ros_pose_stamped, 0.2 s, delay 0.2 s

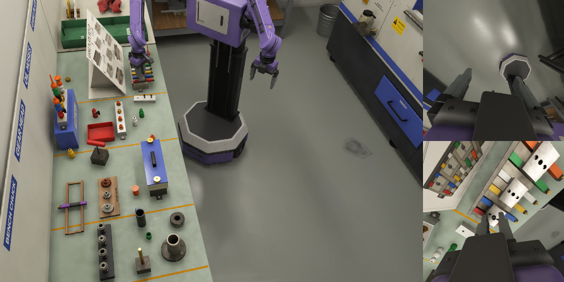R 514 -190 78, 0 0 -100, -100 -3 0, 24. L 380 432 246, 0 0 -100, 0 -100 0, 94. Base. Camera 1646 858 1351, -57 -30 -76, -52 85 6
right_pose: {position: {x: 0.5138, y: -0.1896, z: 0.0777}, orientation: {x: 0.718, y: -0.696, z: 0.000, w: 0.003}}
right_gripper: {position: 0.0238}
left_pose: {position: {x: 0.3803, y: 0.4317, z: 0.2455}, orientation: {x: 1.000, y: 0.000, z: 0.000, w: 0.000}}
left_gripper: {position: 0.0940}
base: {forward: 0.0000, left: 0.0000, turn_left: 0.000}

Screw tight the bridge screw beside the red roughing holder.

right_pose: {position: {x: 0.5135, y: -0.1901, z: 0.0798}, orientation: {x: 0.973, y: -0.232, z: -0.002, w: 0.001}}
left_pose: {position: {x: 0.3802, y: 0.4311, z: 0.2456}, orientation: {x: 1.000, y: 0.000, z: 0.000, w: 0.000}}
base: {forward: -0.0001, left: 0.0000, turn_left: 0.000}
